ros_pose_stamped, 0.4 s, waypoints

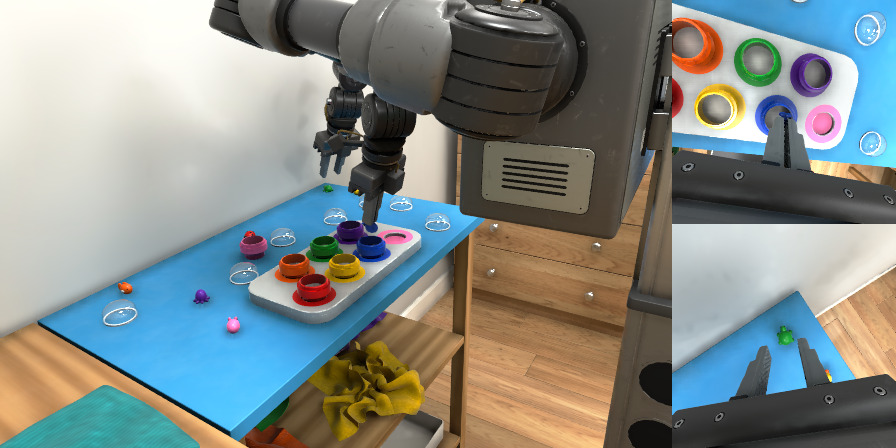R 699 -339 64, 40 -16 -91, -37 -93 0, 34. L 385 -25 103, 28 -13 -95, -5 -99 12, 3. Base. Camera -100 757 475, 54 -75 -39, -82 -57 -6
right_pose: {position: {x: 0.6991, y: -0.3392, z: 0.0641}, orientation: {x: 0.959, y: -0.184, z: 0.214, w: 0.040}}
right_gripper: {position: 0.0345}
left_pose: {position: {x: 0.3854, y: -0.0251, z: 0.1032}, orientation: {x: 0.987, y: -0.016, z: 0.144, w: 0.065}}
left_gripper: {position: 0.0030}
base: {forward: 0.0000, left: 0.0000, turn_left: 0.000}

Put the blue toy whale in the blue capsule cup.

right_pose: {position: {x: 0.7147, y: -0.3456, z: 0.0274}, orientation: {x: 0.959, y: -0.182, z: 0.213, w: 0.039}}
left_pose: {position: {x: 0.3850, y: -0.0266, z: 0.0762}, orientation: {x: 0.989, y: -0.025, z: 0.144, w: 0.023}}
left_gripper: {position: 0.0001}
